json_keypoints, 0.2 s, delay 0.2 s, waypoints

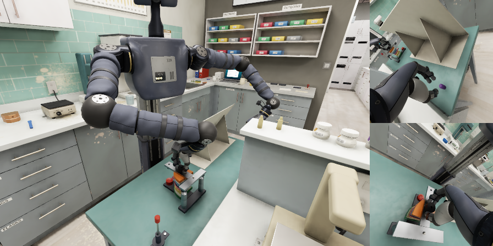R 396 -80 132, 0 0 -100, -100 -9 0, 22, tips 15 29 124, 24 66 125, 6 66 125, -10 41 62, -21 39 57. L 291 496 85, 0 0 -100, 33 95 0, 23, tips 15 -28 124, 24 -66 126, 6 -66 125, -10 -40 66, -21 -39 59. Base. Camera 867 -377 566, -77 51 -39, 55 84 1
{"right": {"points": [395.8, -79.3, 251.9, 416.6, -77.8, 131.9, 374.6, -81.5, 132.0], "thumb": [14.5, 28.7, 124.1], "index": [23.5, 65.6, 124.7], "middle": [5.8, 66.1, 125.0], "ring": [-9.9, 40.7, 62.5], "little": [-20.9, 39.4, 56.5]}, "left": {"points": [291.6, 495.6, 205.4, 298.2, 516.3, 85.4, 284.1, 475.4, 85.4], "thumb": [15.3, -27.8, 124.1], "index": [23.6, -66.3, 125.8], "middle": [6.1, -65.9, 125.2], "ring": [-9.9, -40.4, 66.1], "little": [-21.1, -39.2, 59.4]}, "base": [0.0, 0.0, 0.000]}

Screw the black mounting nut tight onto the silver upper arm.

{"right": {"points": [395.4, -80.1, 252.4, 408.2, -85.3, 132.4, 381.8, -75.5, 132.5], "thumb": [16.5, 37.7, 122.1], "index": [23.5, 61.6, 124.7], "middle": [6.5, 60.5, 123.0], "ring": [-9.9, 40.7, 60.1], "little": [-20.0, 39.1, 55.3]}, "left": {"points": [292.0, 494.4, 206.1, 298.8, 514.9, 86.1, 284.4, 474.2, 86.1], "thumb": [15.3, -27.3, 124.1], "middle": [6.1, -66.0, 125.2], "ring": [-10.6, -40.0, 65.9], "little": [-21.4, -39.1, 58.9]}}
